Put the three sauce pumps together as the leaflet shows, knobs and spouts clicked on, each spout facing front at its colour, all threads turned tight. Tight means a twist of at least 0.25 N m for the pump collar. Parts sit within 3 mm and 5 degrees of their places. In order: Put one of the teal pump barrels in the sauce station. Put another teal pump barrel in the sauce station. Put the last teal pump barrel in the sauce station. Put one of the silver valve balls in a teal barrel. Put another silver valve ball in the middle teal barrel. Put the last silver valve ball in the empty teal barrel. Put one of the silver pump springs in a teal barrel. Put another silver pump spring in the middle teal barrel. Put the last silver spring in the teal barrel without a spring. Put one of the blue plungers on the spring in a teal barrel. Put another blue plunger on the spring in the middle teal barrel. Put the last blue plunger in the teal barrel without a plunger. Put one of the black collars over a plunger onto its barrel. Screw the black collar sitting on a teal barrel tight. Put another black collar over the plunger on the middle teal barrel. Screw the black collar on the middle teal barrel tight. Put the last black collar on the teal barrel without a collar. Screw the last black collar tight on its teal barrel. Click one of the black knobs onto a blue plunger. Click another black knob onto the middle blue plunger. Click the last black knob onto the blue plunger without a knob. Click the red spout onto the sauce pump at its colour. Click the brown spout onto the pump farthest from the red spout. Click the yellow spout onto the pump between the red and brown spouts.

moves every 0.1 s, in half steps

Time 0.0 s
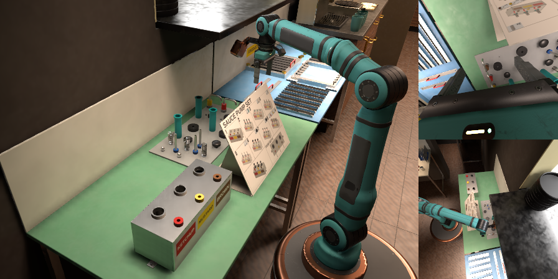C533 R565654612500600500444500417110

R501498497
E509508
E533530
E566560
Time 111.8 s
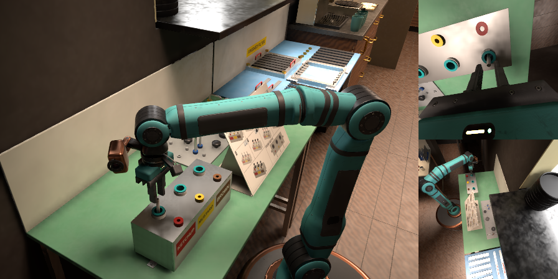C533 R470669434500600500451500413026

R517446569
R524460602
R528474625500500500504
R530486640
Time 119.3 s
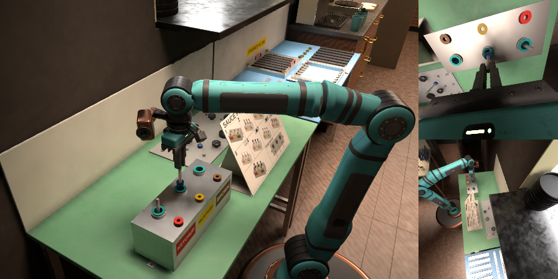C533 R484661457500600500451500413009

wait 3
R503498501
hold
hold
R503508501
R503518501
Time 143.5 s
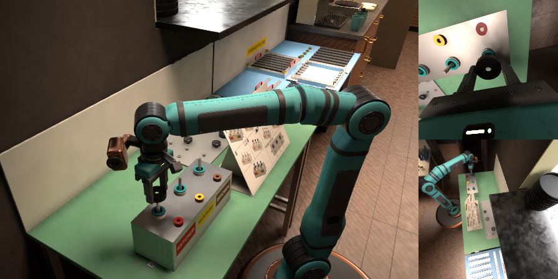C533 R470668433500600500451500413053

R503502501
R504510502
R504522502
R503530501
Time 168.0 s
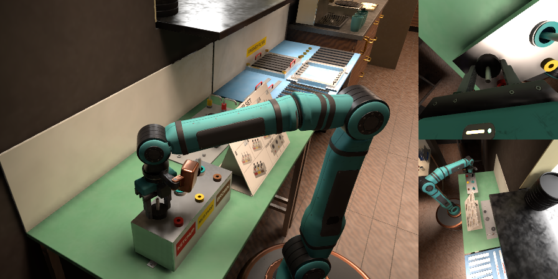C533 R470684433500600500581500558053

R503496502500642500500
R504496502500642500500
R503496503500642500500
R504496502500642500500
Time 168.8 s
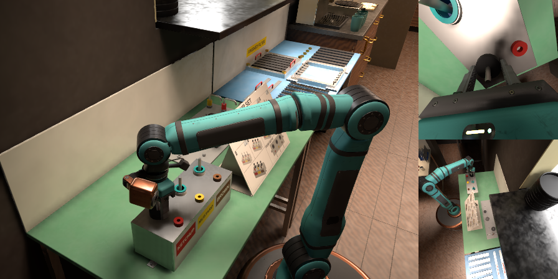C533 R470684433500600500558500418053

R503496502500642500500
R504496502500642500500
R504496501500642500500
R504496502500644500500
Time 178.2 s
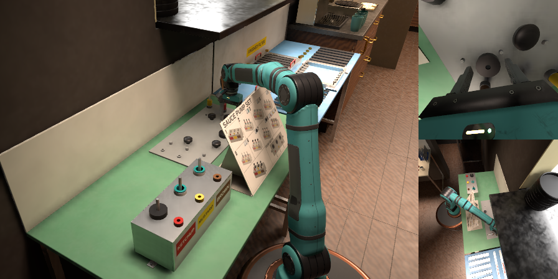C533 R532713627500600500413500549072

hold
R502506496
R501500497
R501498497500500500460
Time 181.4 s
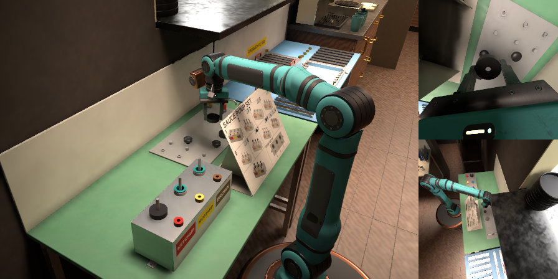C533 R511678561500600499400500493052

R459460357498466502500
R459462357500466502500
R460464356500466502500
R459466356498466500500
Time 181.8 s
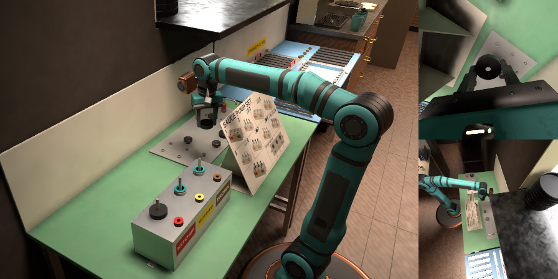C533 R503672535500600500404500472052

R462468356498466499500
R461470354497468501500
R463472354497468501500
R464476353497468501500
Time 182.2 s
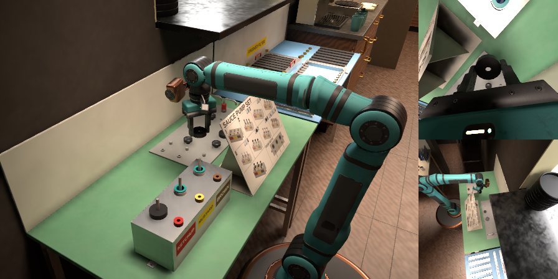C533 R497667512501600500411501454052

R466480352497468501500
R465482351499468502500
R466486351499468502500
R467488352499468502500
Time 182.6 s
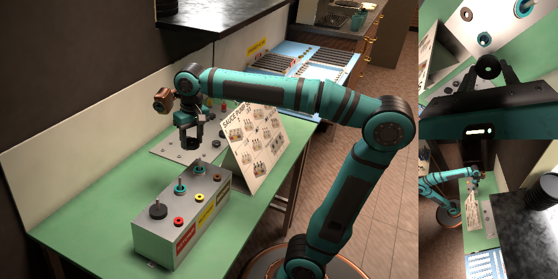C533 R491664491501600500419501441052

R468494356497470500500
R469500362497472500500
R476510380499476501500
R480518401499482501500
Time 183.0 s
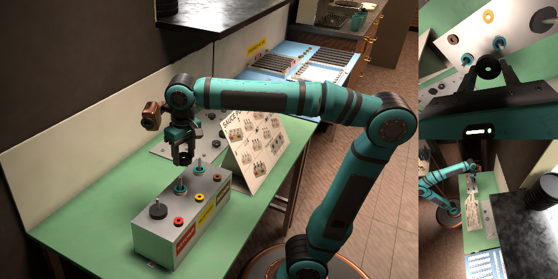C533 R486664466501600501432501427052

R489522434499488501500
R493522461
R496516483498496501500
hold
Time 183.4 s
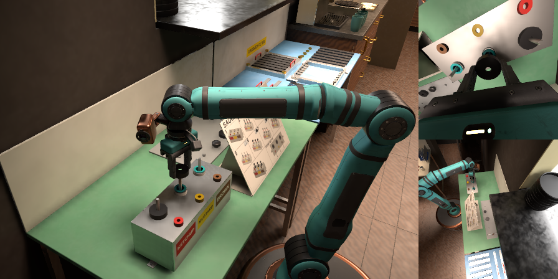C533 R484667458500600500436500423052

hold
hold
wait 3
R504498502
hold
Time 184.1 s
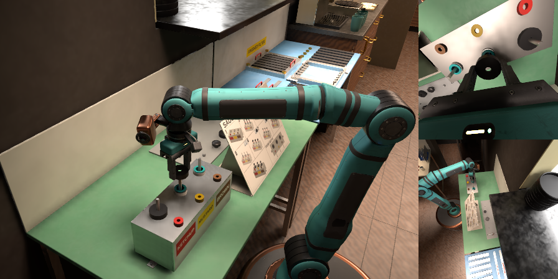C533 R484668458500600500436500423052

hold
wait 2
R502504499
R502512499
R502524499
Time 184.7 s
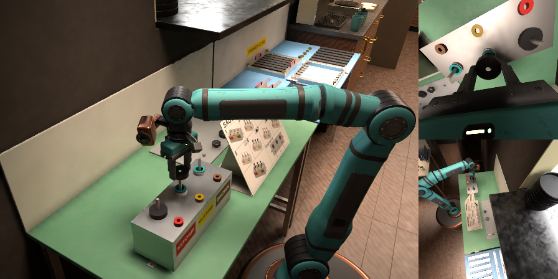C533 R484669458500600500436500423052

R502532499
R502532499
R502526499
R503516500
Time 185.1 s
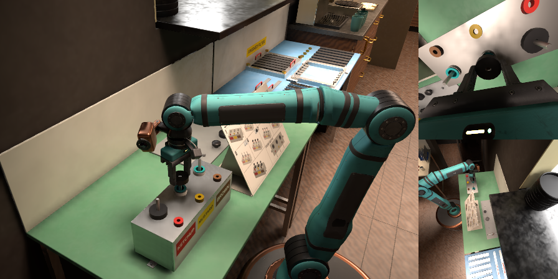C533 R484674458500600500436500423052

hold
R503502500
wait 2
R502498499
R502506499
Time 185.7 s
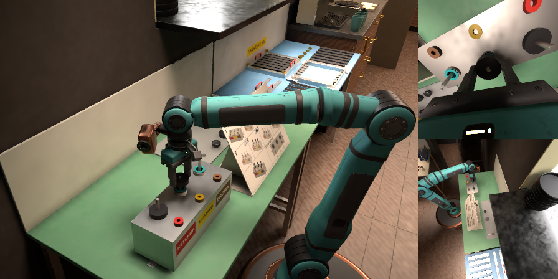C533 R484675458500600500436500423052

R502520499
R503532500
R503538500
R503534500
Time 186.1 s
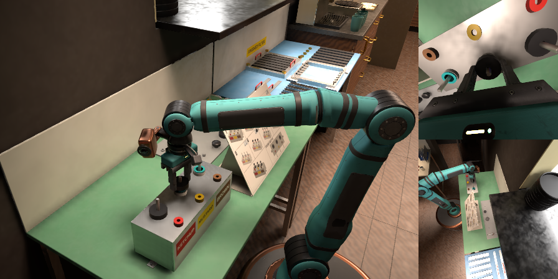C533 R484680458500600500436500423052

R502526499
R503518500500514500500
R502508499500536500500
R503502500500566500500
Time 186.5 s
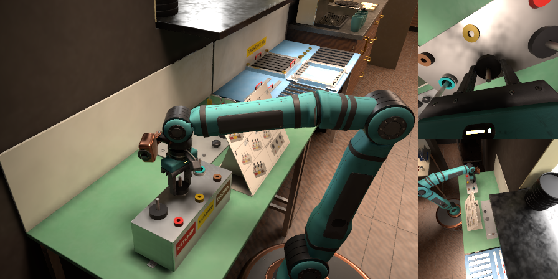C533 R484683458500600500431500427052

R503502500500594500500
R503502500500614500500
R503502499500626500500
R503502499500630500500
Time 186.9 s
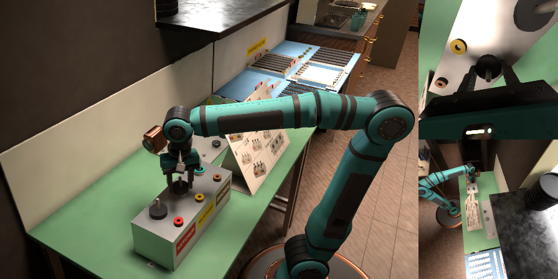C533 R484683458500600500403500476052

R502502500500630500500
R504502500500630500500
R504502500500630500500
R504500501500630500500
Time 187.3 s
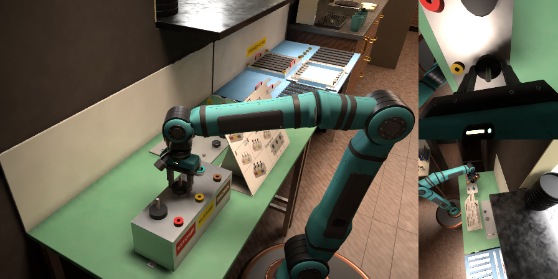C533 R484683458500600500411500546052

R503500501500630500500
R503500500500622500500
R503500500500606500500
R503500499500580500500
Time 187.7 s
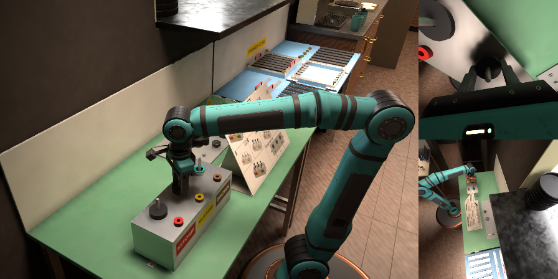C533 R484683458499600500460500592052

hold
R504500499500522500500
hold
hold
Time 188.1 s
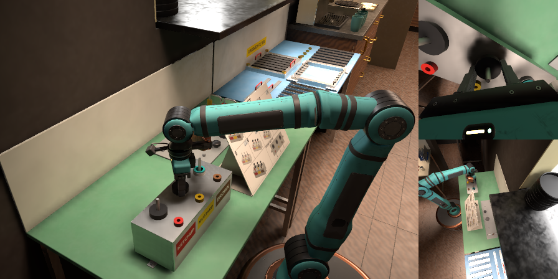C533 R484683458499600500479500598052

hold
R504500501500500498512
hold
hold
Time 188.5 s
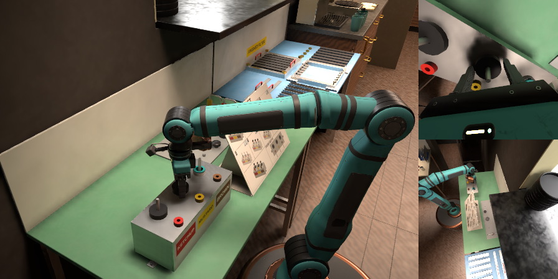C533 R484684458500600500480500598064

hold
R502498498500496500500
R502498498500474502500
R502498499500444502500
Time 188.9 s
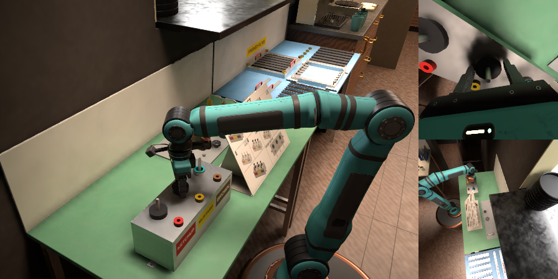C533 R484684458500600500473500596064

R502498501500408500500
R502498501500382500500
R500498500500366500500
R501498498500358500500
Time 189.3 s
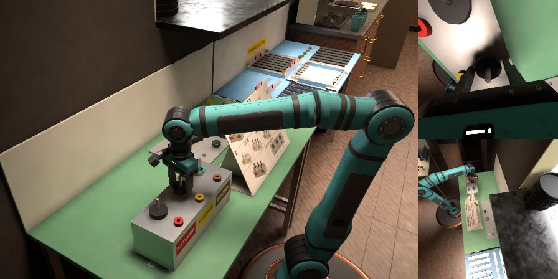C533 R484684458500600500427500568064

R501498499501356501500
R502498499501354502500
R503498501499354503500
R502498500498354500500
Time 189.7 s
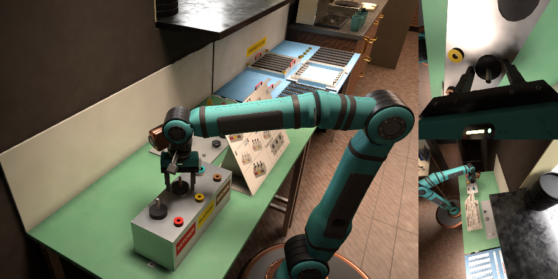C533 R484684458500600500401500483064

R502498500500354500500
R502498501500354500500
R503496499499356502500
R503496500499356502500
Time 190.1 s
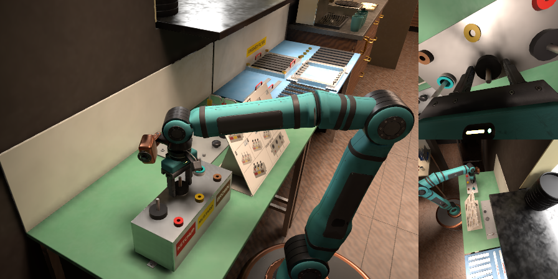C533 R484684458500600500444500417064

R503498500498356501500
R502498499500354500500
R502498499500354500500
R502498500500354500500
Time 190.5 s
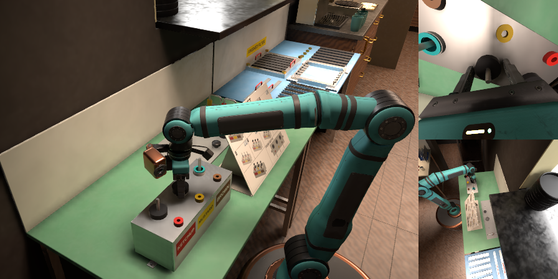C533 R484684458500600501523501403064

R502498500498354500500
R502498501498354499500
R502498501500356500500
R503498500500356500500
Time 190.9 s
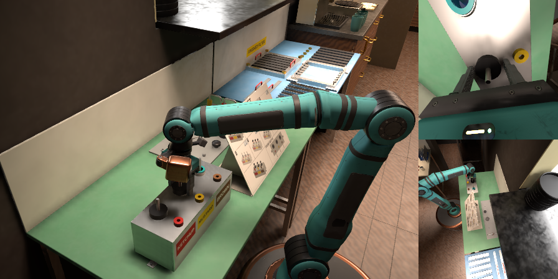C533 R484684458499600500586501450064

R502498499502356499500
R502498499501354497500
R502498500502354498500
R502498500500354500500
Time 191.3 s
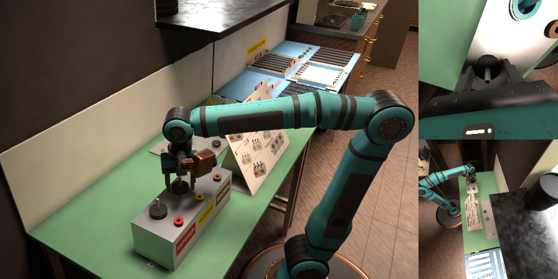C533 R484684458500600500596500529064

R502498500500354500500
R503498499500358500500
R501498498500372500500
R501498499500394500500
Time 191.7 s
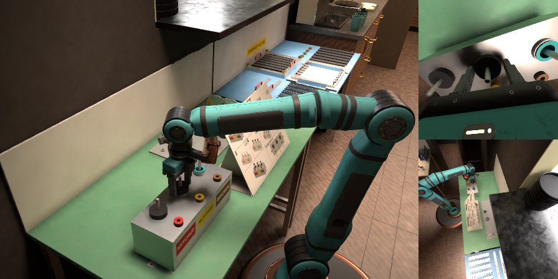C533 R484684458500600499556501583064

R502498499502432499500
R503498501502464499500
hold
R502498499501496502460
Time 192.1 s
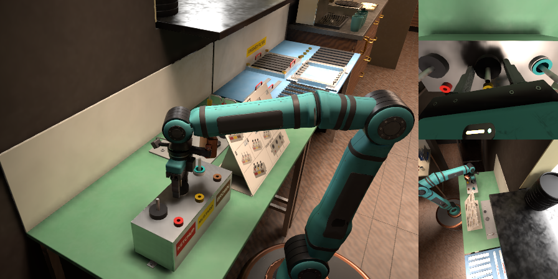C533 R484684458500600500528500596064

R502498499501500502460
R502498499500500500460
R502498499500500500490
R502498499500506500490
R502498499500528500490
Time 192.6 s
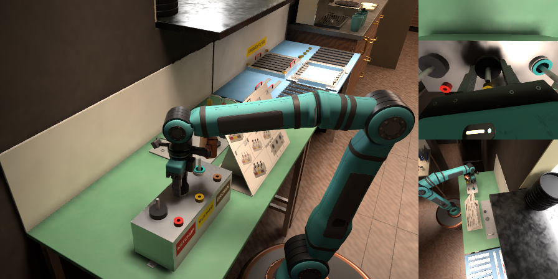C533 R484684458500600500528500596051

R502498499500556500500
R502498499500592500500
R502498499500618500500
R503498501500636500500
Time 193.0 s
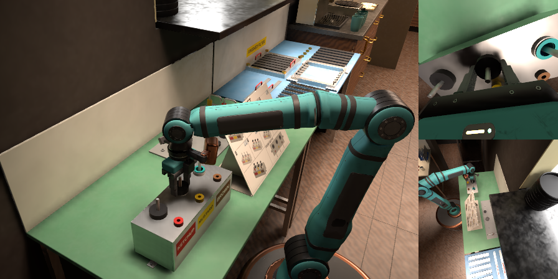C533 R484684458500600500565500576051

R503496500500642500500
R502496501500644500500
R502496501500644500500
R502496501500646500500
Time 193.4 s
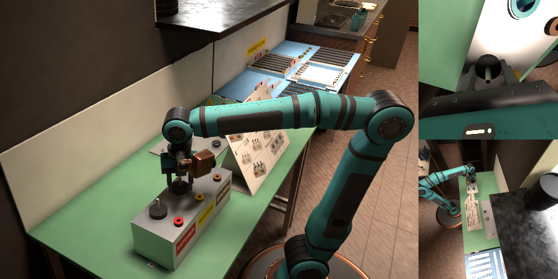C533 R484684458500600500600500506051

R504496500500646500500
R504496501500646500500
R504496500500646500500
R503496501500646500500
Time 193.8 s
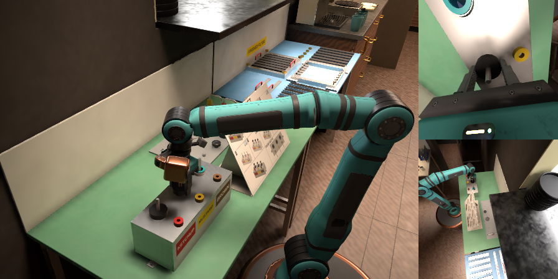C533 R484684458500600500572500431051

R504496502500646500500
R504496501500646500500
R504496500500646500500
R504496501500646500500
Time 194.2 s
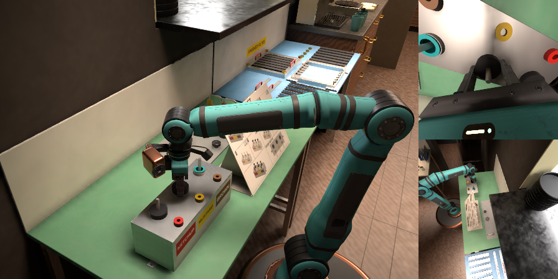C533 R484684458500600500499500400051

R504496500500644500500
R504496499500644500500
R504496500500646500500
R504494499500646500500
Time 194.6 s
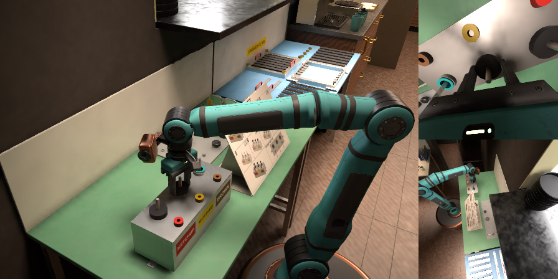C533 R484684458500600500427500432051

R504494498500646500500
R504494498500646500500
R503494499500646500500
R504494499500646500500
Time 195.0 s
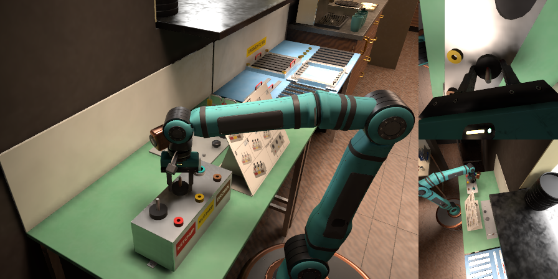C533 R484684458500600500400500507051

R504494498500646500500
R504494499500644500500
R504494498500642500500
R502494499500628500500
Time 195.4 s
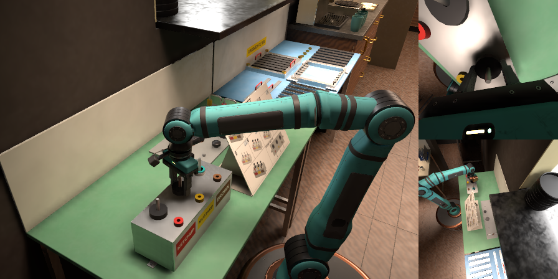C533 R484684458500600500437500577051

R503494500500606500500
R503494499500570500500
hold
hold
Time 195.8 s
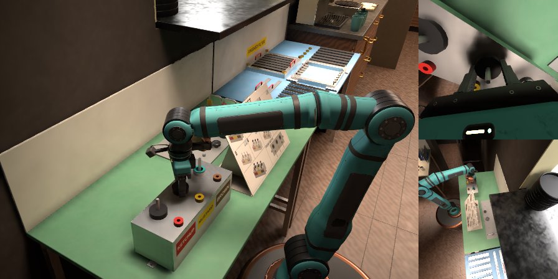C533 R484684458500600500479500598051

hold
hold
hold
R502494498500500500512
hold
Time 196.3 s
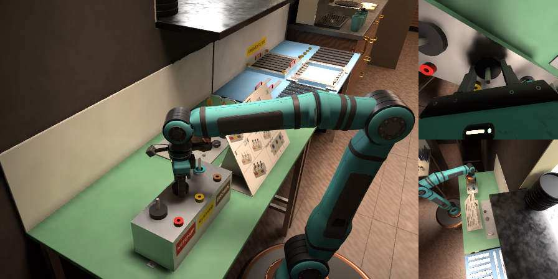C533 R484684458500600500480500598051

hold
hold
R500498500500486500500
R502498500500460500500
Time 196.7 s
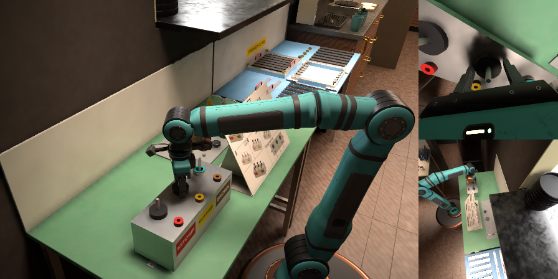C533 R484684458500600500479500598063

R502498500500426500500
R502498501500394500500
R502498501500372500500
R503498499500360500500
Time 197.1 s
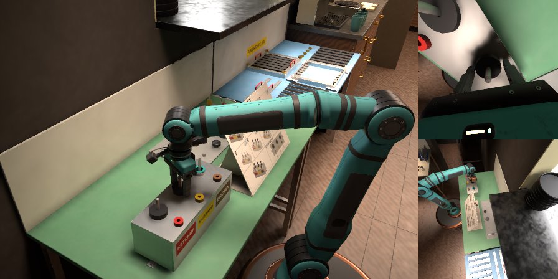C533 R484684458500600500434500575063

R503498500500356500500
R502498499500354500500
R502498499498354501500
R502498500498354502500
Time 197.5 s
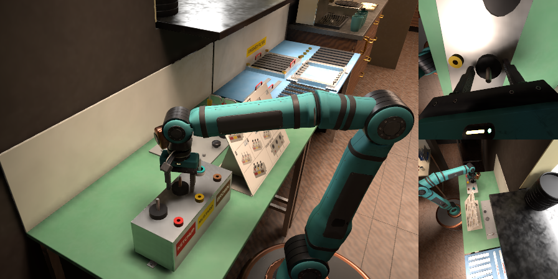C533 R484684458501600500400501504063

R502498500498354502500
R502498500500354502500
R502498501500356500500
R503498499500356500500
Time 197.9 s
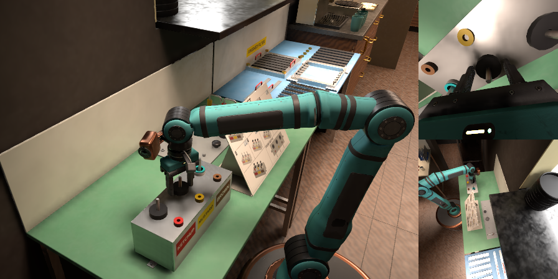C533 R484684458500600500429500430063

R503498500500356500500
R502498499498354501500
R502498499498354501500
R502498500498354500500
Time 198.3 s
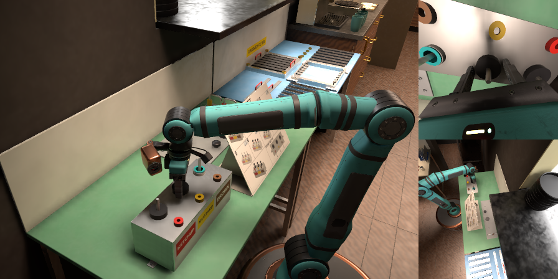C533 R484684458500600500502500400063

R502498500500354500500
R502498500500354500500
R502498501500354500500
R502498501500356500500
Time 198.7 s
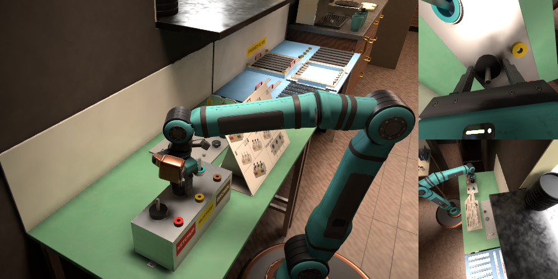C533 R484684458499600500575501434063

R502498499499356498500
R502498499499356498500
R502498499499354498500
R502498500502354500500
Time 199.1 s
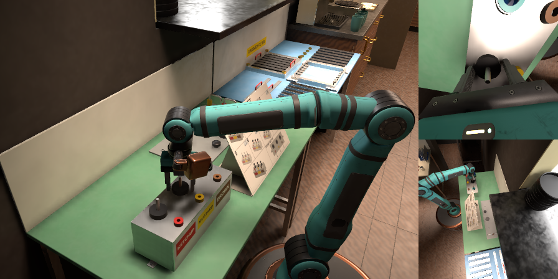C533 R484684458500600499600500509063

R502498500502354500500
R503498499502354501500
R503498499500364500500
R503498500500382500500
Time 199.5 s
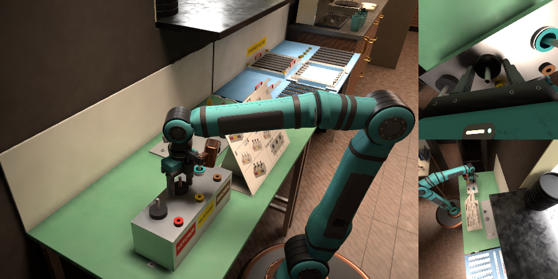C533 R484684458500600500562500578063

R503498500500414500500
R502498499502448499500
hold
hold
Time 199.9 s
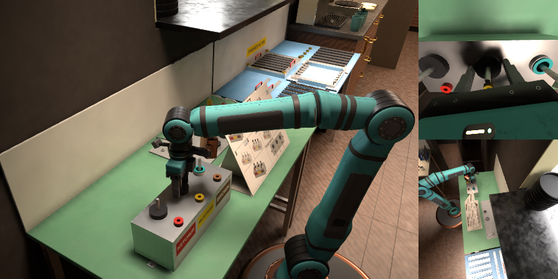C533 R484684458500600500528500596063

R502496499500500500460
R502496499500500500460
R502498501500500500460
R502498499500500500490
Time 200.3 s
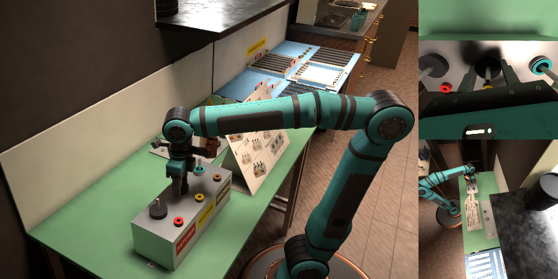C533 R484684458500600500528500596053

R502498499501516502490
R502498499501542502490
R502498499500576500500
R502498499500606500500
